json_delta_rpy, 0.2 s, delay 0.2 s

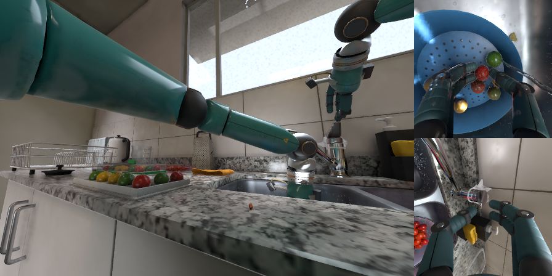R 718 -111 372, 82 0 -57, 57 -1 82, 21, tips 0 -20 145, 12 19 147, -12 19 147. L 629 21 29, 17 7 -98, 94 -32 14, 20, tips 0 19 145, 12 -18 146, -12 -19 146. Base. Head 29 -9. Camera 165 41 227, 86 48 15, 49 -87 0

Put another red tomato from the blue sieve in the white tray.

{"left": {"position": {"x": 9.5, "y": 3.0, "z": 22.2}, "rotation": {"roll": 0.5, "pitch": -6.0, "yaw": 0.0}, "grip": 0.05}}
